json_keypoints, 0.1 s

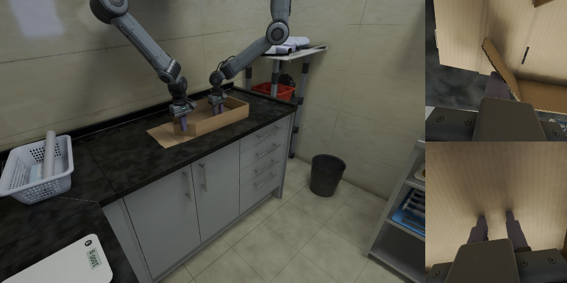R 129 19 815, 0 0 -100, 64 -77 0, 33. L -118 169 861, 0 0 -100, 65 -76 0, 0. Base. Camera -1046 -55 1338, 86 8 -51, 6 -100 -6
{"right": {"points": [129.2, 19.7, 934.8, 111.9, 39.5, 814.8, 145.8, -0.8, 814.8]}, "left": {"points": [-118.1, 169.6, 981.2, -111.9, 161.5, 861.2, -124.8, 176.7, 861.1]}, "base": [0.0, 0.0, 0.000]}

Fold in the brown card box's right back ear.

{"right": {"points": [129.5, 19.7, 924.8, 111.9, 39.5, 804.8, 145.8, -0.8, 804.7]}, "left": {"points": [-79.4, 150.3, 987.9, -73.3, 142.1, 867.9, -86.2, 157.4, 867.9]}, "base": [-0.1, 0.1, 0.000]}
